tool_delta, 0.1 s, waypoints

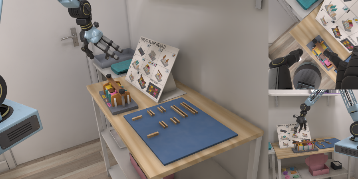R -234 383 1314, 13 94 32, 93 0 -37, 69, tips 0 -47 176, 30 125 157, 0 45 178, -30 124 157. Camera 633, -4 42 91, 99 11 0

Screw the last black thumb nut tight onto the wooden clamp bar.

done
